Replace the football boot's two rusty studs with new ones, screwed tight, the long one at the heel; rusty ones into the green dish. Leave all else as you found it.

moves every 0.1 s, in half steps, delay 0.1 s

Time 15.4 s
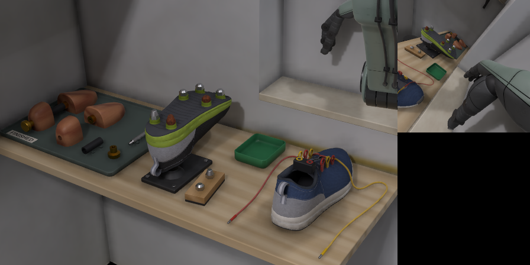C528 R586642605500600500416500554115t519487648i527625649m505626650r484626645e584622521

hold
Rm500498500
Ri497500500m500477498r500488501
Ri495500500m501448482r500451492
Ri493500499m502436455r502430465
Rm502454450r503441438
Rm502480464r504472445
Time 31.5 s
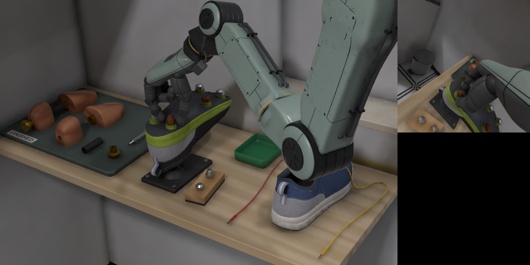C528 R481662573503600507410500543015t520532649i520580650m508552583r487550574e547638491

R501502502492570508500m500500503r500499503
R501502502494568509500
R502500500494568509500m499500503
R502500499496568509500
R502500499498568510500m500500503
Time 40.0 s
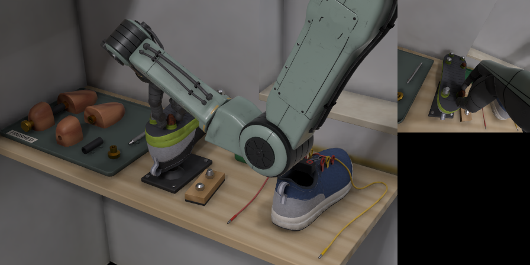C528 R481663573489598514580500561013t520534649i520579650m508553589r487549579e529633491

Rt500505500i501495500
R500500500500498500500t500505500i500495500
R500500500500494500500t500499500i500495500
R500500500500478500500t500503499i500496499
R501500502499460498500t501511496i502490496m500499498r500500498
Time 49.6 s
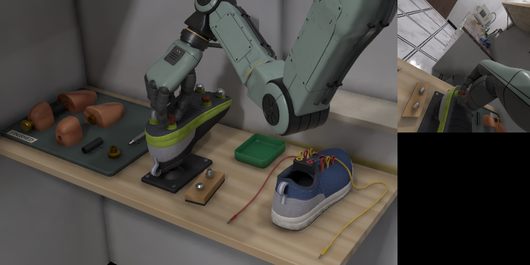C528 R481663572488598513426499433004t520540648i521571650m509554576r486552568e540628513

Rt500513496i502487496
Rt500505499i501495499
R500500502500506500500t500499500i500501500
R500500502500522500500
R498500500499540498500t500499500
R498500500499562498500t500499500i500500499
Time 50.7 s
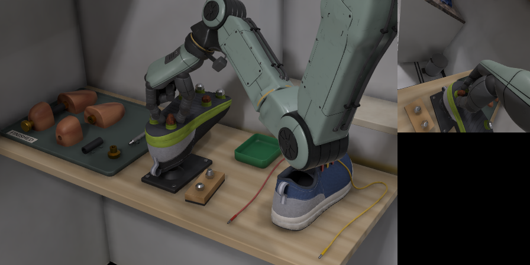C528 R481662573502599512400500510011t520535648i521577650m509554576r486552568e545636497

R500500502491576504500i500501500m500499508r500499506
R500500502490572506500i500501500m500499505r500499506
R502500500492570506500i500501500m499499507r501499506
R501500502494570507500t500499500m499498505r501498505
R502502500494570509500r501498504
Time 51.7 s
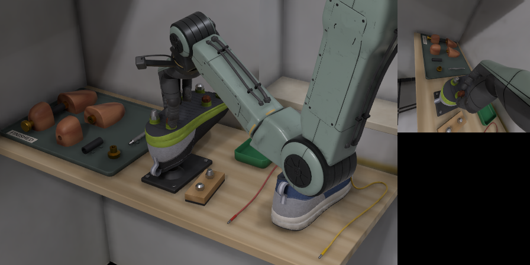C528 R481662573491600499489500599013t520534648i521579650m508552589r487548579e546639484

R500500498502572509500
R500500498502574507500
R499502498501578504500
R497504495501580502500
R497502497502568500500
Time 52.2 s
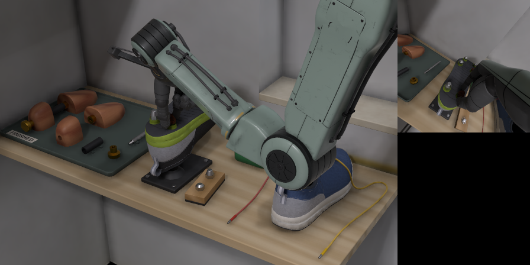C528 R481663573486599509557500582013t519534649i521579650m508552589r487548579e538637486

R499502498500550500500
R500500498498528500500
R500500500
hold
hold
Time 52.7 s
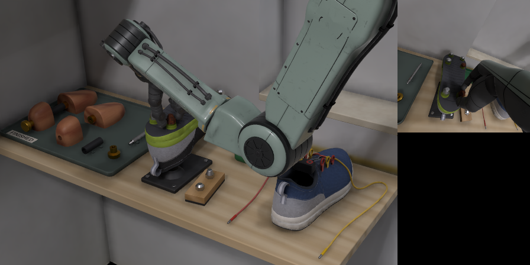C528 R481663573490598514580500560013t519534649i521579650m508552589r487548579e529633491

Rt500502500
R500500500500498500500t500506499i500496500
hold
R500500500500498500500t500505500i500496500
R500500500t500499500i500496500
R500500500500494500500i500496500
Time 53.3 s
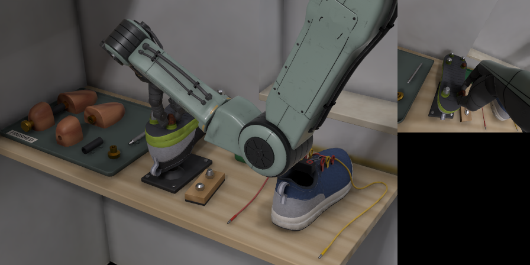C528 R481663573490598514579500561006t519538649i521575650m508552589r487548579e529633491

R502500500498478500500i500498500
R502500500498460500500t501508498i501494498m500500499r500500499
R502500500498442500500t501515496i502487495m500500496r500500497
R501500502499428498500t502520494i503482493r500500496
R501500502499424496500i503483494m500500496
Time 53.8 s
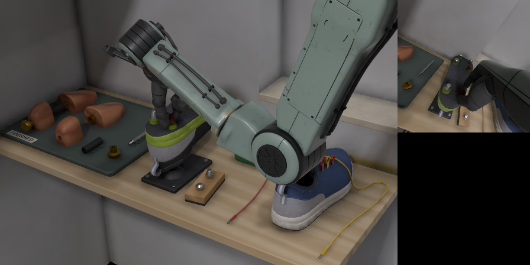C528 R481663573487599509558501581004t520539648i521572650m508552588r487548578e536636488

R500498502499428494500m500500496r500500497
R499498504499430494500m500500496r500500497
R500500502500430492500m500500496r500500497
R498500501502430492500m500500496r500501497
R498500501502430490500
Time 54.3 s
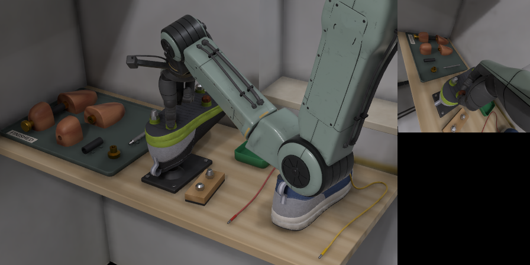C528 R481663573491600499493500600003t519540648i522572649m508553581r487549573e545639484

R498500501504432491500m500500497r500501497
R498500501504432491500
R498500500506432491500m500501498r500501497
R498500500508430492500
R500500500508430494500
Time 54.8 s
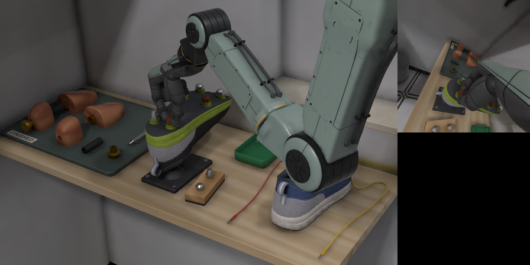C528 R481663573501600501434500575004t519540648i522572649m508553577r487550569e547639486

R500500500508428494500m500501499r500501499
R500500498509426496500
R500500500509426498500
R502500500508424500500
R502500500506422499500
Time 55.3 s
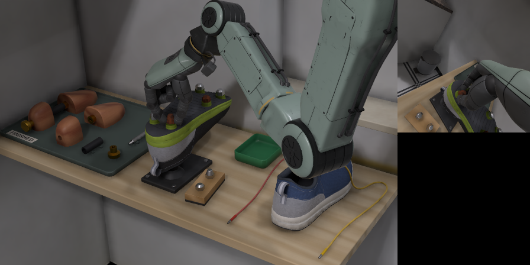C528 R481663573502599512401500516004t520540648i522572649m508555576r487551567e546637494

R502502500504418499500
R501500502502416500500
R501500502500426500500
R501500502500442500500
R500500502500466500500
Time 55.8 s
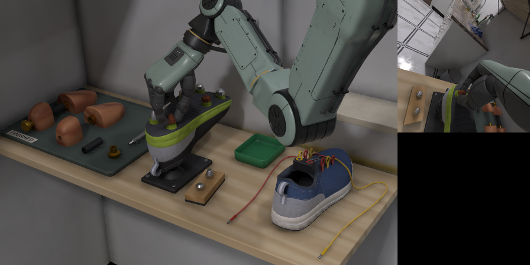C528 R481663573490598515417500445004t520540648i522572649m508555576r487551567e542630510

R500500502
hold
hold
Rt500510497i501491497
R500500502500504500500t500501500i500499500
R500500502500522500500t500499500i500501500
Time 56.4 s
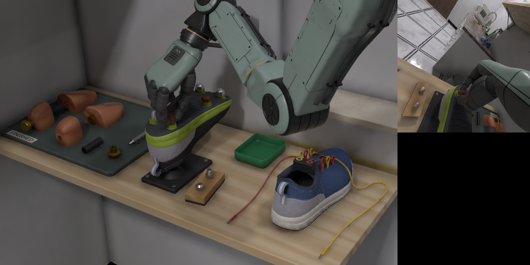C528 R481663573488598513426500433004t520540648i522572649m508555576r487551567e540628513

R498500500499542498500
R498500500499562498500t500499500i500500499
R496498499498578500500t500499500i500501500
R499498498496582499500t500497500i499503500
R498498500494580499500t500497500
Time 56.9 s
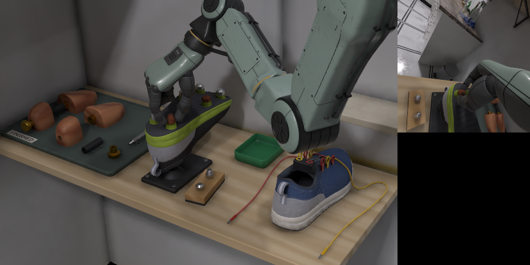C528 R481663573496599515404500472008t520538649i522575649m508555576r487551567e544633503

R498498501492578500500i500502500
R498500501491578502500m500498503r500499504
R500500502491576504500t500499500i500501500m500499504r500498506
R501500502492572506500m500500507r500499506
R502500500492570506500i499501500m500497506r500499507
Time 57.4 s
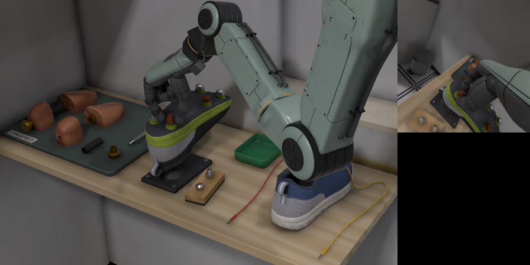C528 R481662573503600506411500545012t520535648i521578650m508553578r487550570e547638491

R502500500492570506500t500499500m500499508r500499506
R502502500494570509500m500500506r500499505
R502502500496568509500
R502500500496568509500m500501502
R502500499498568510500r500500501
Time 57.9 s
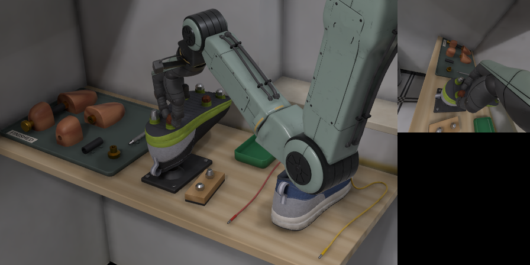C528 R481662573497600499457500590013t520534648i520579650m508552588r487549579e547639485

R500500498498570510500
R500500498500570510500
R500502498502572509500
R499502496501574506500
R499502496501578504500
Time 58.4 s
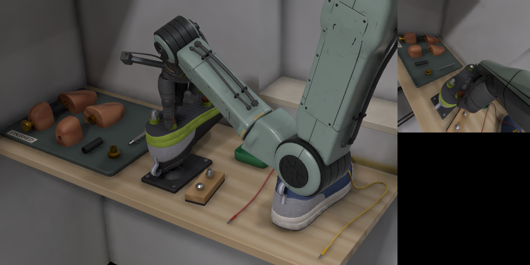C528 R481663573487599503523500597013t520534648i520579650m508553589r487549580e543638484

R499502498501580502500
R496502499501568502500
R496502499500550500500
R499500498499528498500
hold
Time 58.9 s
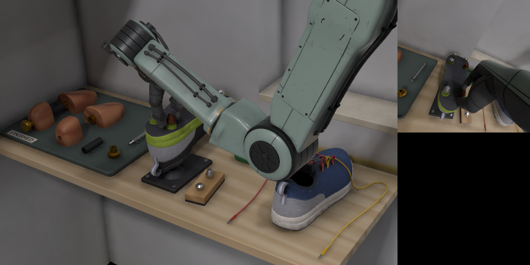C528 R481663573488598514577500564013t520534648i520579650m508553589r487549580e530634490

hold
hold
R500502500t500501500
R500502500500498502500t500504500i501497500
hold
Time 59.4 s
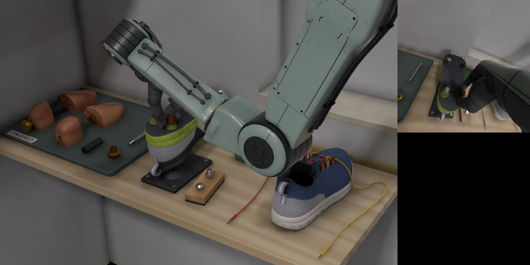C528 R481663572490599514580500560013t520534648i520579650m508553589r487549580e529633491

R500500500500498500500t499504500i500496500
Rt500503500i500497500
R500500500500494500500t500503500i500497500
R502498500500478500500t500504500i500496500
R501498502500460500500t500502499i500497499
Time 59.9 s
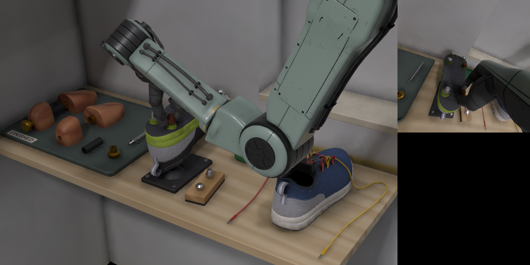C528 R481663572489599513578500563006t519539649i521574650m508553589r487549580e530634491

R501500502499442498500t501509497i502491497m500500498r500500497
R501500502497428495500t502516494i503484494m500500496r500500496
R501500502497426495500t502518494i503484494
R499498504499428496500i502484495m500500496r500500497
R499498504499428494500m500500496r500500497
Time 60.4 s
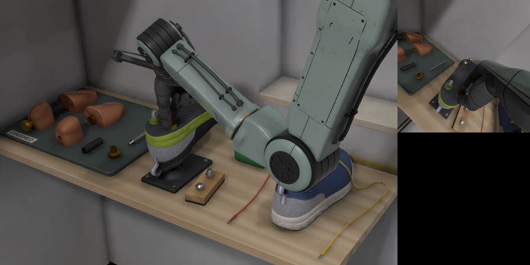C528 R481663573487599504533501594003t520540648i522572649m508553586r487549576e540638485

R500498502500430492500m500500496r500500497
R500500502502430492500m500500496r500501497
R498500501502430490500m500500496r500501497
R498498501504432491500
R498500501504432491500m500500497r500501497
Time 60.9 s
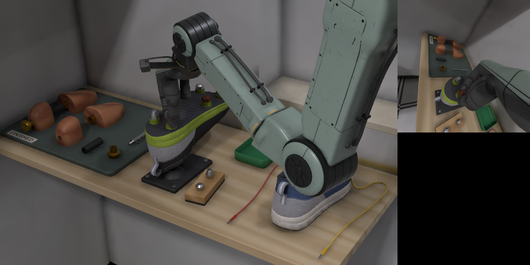C528 R481663573496600498467500594004t520540648i521572650m509553579r487550572e546639484

R498500500506432491500
R498500500508432492500t501518494m500501498r500501498
R498500500508430494500r500501498
R500500500507428496500
R500500500509426496500
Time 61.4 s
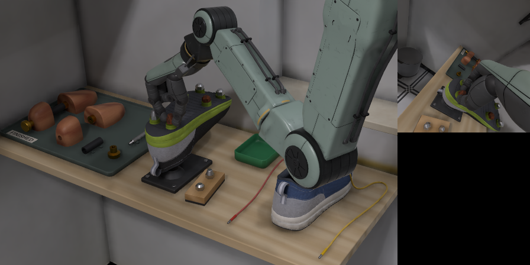C528 R480663573503600506416500555004t520540648i521572649m509554576r487551568e547638489

R500500500509424496500
R502500500507424498500
R502500500506422499500
R501500502504418501500
R501500502502416500500
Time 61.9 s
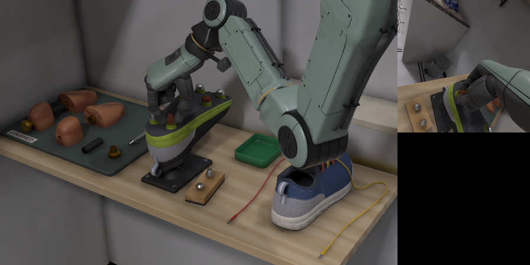C528 R481663572498599516401500486004t520540648i521572650m509554576r487551567e545635499

R501500502500426500500
R501500504500442500500
R500500502500466500500
R500500502
hold
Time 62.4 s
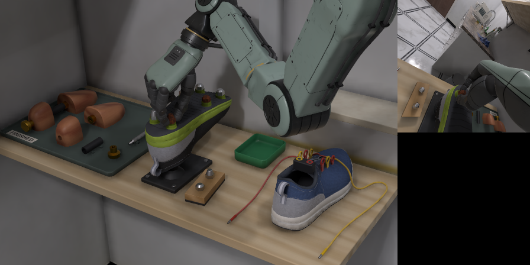C528 R481663573488598513425500433004t521540648i521572650m509554576r487551567e540628513

Rt499517494i503484494
Rt499514496i502487496
Rt500505499i501495499
R500500502499504498500t501500500i499500500
R498500501499520498500t501499500i500501500
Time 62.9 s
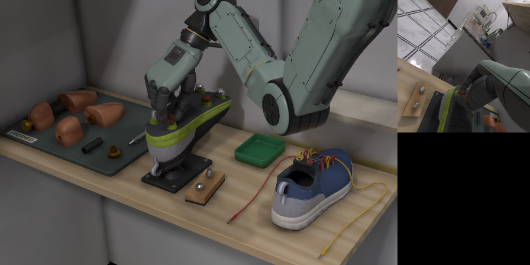C528 R481663573488598513426500433004t521540648i521572650m509554576r487551567e540628513

R498500501500538500500t500499500
R498500500498560500500i500501500
R499498498496578499500t500498500i500502500
R499498498496584499500t500497500i499503500
R498498500494584499500t500497499i499502499
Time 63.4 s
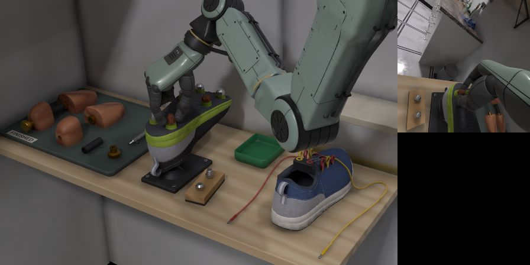C528 R481663573495599514404500471008t521538648i521575650m509554576r487551567e544633504

R498498501492580500500
R498500501491578502500t500499500i500501500m500498504r500498505
R500500502491576502500t499499501m500498508r500497507
R500500502493572504500t499499501i500501501m500498507r500498509
R500500500492570506500m500498505r500499507
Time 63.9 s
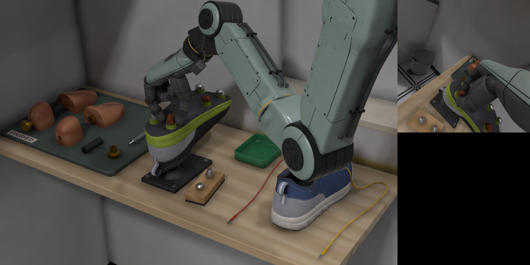C528 R481662573504600506411501545012t521534648i521578650m509552580r487549571e547638491

R502500500492570508500m499501506r500500505
R502500500494570509500r500500503
R502502500496568509500m499502504
R502500500496568509500
R502500499498568510500m500500501
